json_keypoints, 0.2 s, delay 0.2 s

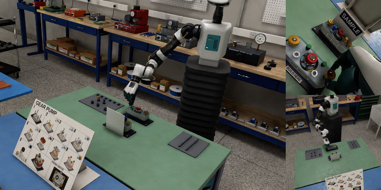R 444 -441 93, 0 -3 -100, 99 -13 1, 11, tips 17 29 124, 15 64 126, 6 45 62, -10 43 56, -22 42 51. Base. Camera 1978 -21 905, -88 -20 -43, -26 96 9
{"arm": {"points": [444.1, -438.0, 213.2, 429.0, -438.9, 93.1, 459.9, -443.0, 93.3], "thumb": [16.7, 28.5, 124.0], "index": [15.1, 64.2, 126.1], "middle": [6.4, 45.2, 62.2], "ring": [-10.0, 43.0, 55.8], "little": [-21.9, 41.7, 50.8]}, "base": [0.0, 0.0, 0.000]}

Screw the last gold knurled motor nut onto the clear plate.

{"arm": {"points": [443.6, -437.6, 203.2, 434.2, -439.3, 83.2, 454.0, -442.0, 83.4], "thumb": [17.5, 39.5, 121.2], "index": [17.2, 52.0, 122.0], "middle": [6.3, 44.5, 62.9], "ring": [-10.1, 43.3, 55.6], "little": [-21.1, 40.9, 51.5]}, "base": [0.1, 0.0, 0.000]}
